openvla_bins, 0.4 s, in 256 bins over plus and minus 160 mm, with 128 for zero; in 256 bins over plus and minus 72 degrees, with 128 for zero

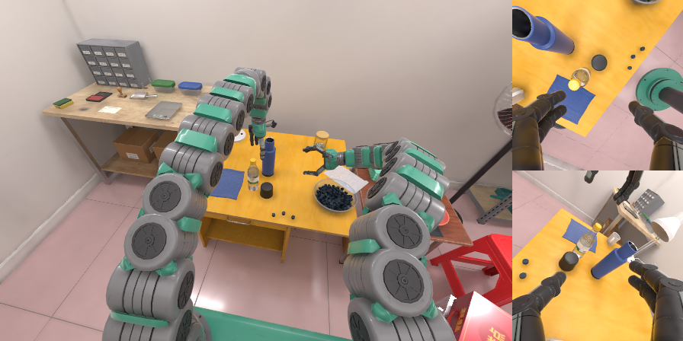R 237 -43 998, -79 4 62, 7 -99 15, 90, tips 0 -54 145, 12 53 147, -12 53 147. L 9 -97 972, 0 72 70, 32 66 -68, 89, tips 0 54 146, 12 -53 147, -12 -53 147. Camera 942, 0 -71 -70

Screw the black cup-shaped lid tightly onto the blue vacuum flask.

119 117 170 123 128 167 182 128 128 128 128 128 128 128 128 128 156 165 173 128 144 143 182 128 128 128 128 128 128 128 128 128
